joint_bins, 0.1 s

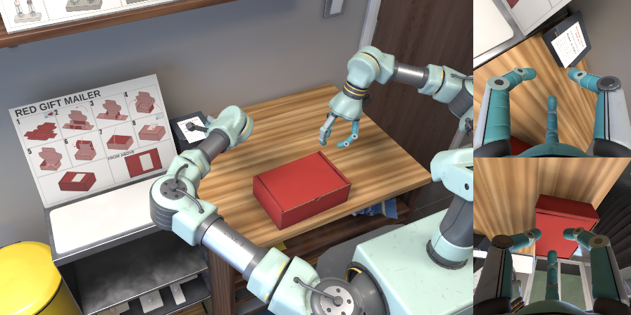R joints 104 33 -87 91 -101 104 43, 520 -103 165, -1 30 -95, -96 27 10, 42, tips 0 -29 147, 25 15 147, -25 15 147. L joints 101 35 -97 92 -142 82 42, 689 197 128, 66 3 -75, 75 3 66, 59, tips 0 38 147, 33 -19 147, -33 -19 146. Torso joints 286. Base. Camera -223 509 981, 66 -28 -69, -40 -92 -1

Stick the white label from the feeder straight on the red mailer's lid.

128 128 128 128 128 128 128 75 128 128 128 128 128 128 128 128 128 122 126 129 119 128 121 127 107 128 128 128 128 128 128 128 128 128 128 128 128 128
